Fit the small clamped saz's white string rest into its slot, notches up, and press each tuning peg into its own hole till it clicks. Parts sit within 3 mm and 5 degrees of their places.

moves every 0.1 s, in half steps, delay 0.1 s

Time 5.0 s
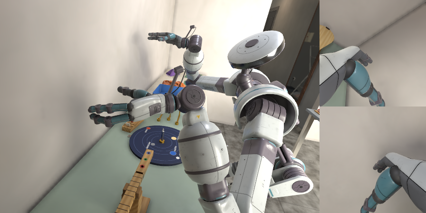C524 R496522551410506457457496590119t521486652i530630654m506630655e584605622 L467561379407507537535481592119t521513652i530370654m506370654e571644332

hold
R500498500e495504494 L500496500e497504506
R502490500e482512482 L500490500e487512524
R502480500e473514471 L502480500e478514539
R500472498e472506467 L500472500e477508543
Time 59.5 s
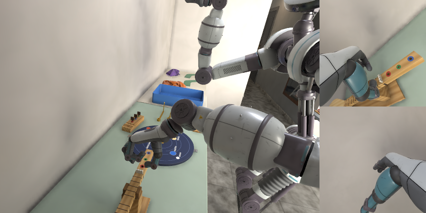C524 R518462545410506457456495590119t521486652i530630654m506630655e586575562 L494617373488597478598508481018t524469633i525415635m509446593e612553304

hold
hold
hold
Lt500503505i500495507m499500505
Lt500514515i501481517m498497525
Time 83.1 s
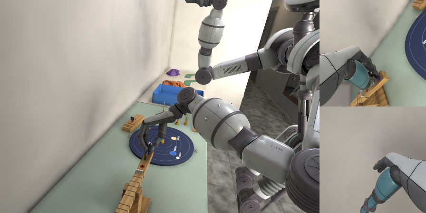C524 R519463545410506457456495590119t521486652i530630654m506630655e587575562 L502620405486589457597505477002t519452652i534430654m509429654e594574323

L500492500t506478492i498511496m499512494
L500492500
hold
hold
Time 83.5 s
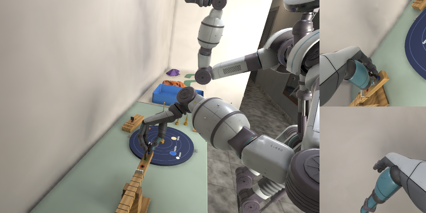C524 R518463545410506457456495590119t521486652i530630654m506630655e586575562 L502620404486589457597504477002t520452653i534430654m510429655e594573323

hold
L500498502t504483494i498509497m499509496
L500500502t501494498i499503499m499503498
Lt500501500i500499500m500499500
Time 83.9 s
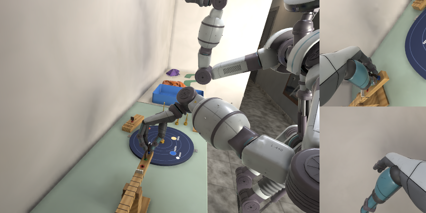C524 R518462545410506457456495590119t521486652i530630654m506630655e586575562 L502620404486589457597504477003t521453653i534429655m510429655e594573323

L500496500502502500500
L500488498514504496500i500499500m500499500
L499482494525506493500t500500499i500499500
L499478492529506491500t500502500i500497500m500497500e524452459
L501480492531506490500t500503500i500497500
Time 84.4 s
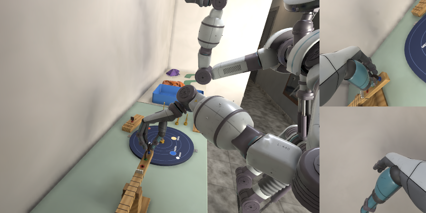C524 R518462545410506456456495590119t521486652i530630654m506630655e586575562 L501618405487593466597504475007t521455653i534428655m509427655e597570319

L499480492531508492500
L499482492531508492500t500502500
L499480492531506492500t501502500
L499480494529506493500
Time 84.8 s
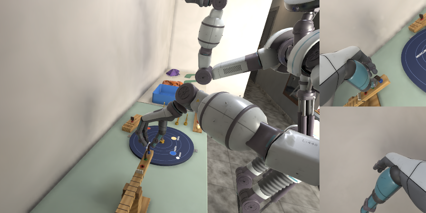C524 R518463545410506456456495590119t521486652i530630654m506630655e587575562 L501614404492599488596505471013t520458653i534425655m510425655e602559311

L500488496517504494500
hold
L500502500502500500500
hold
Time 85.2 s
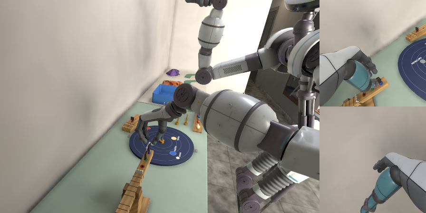C524 R519462545410506457456495590119t521486652i530630654m506630655e587575562 L501611404495600501595505469014t521459653i534425655m510425655e605554308

L500500500
Lt500499501i500502500m499503500
Lt500496501i500506500m499506500
L500504500t500495500
Lt500493500i500506500m500506500
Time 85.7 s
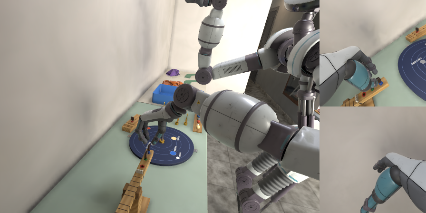C524 R518462545410506457456495590119t521486652i530630654m506630655e587575562 L501611404495600502595506469011t521458654i534427655m509428655e605554307

L500504500t500494500i500506500m500506500
L500504500t500494500
L500504500t500496499i499503499m500502499
L500506500t500495499i499503499m500503499
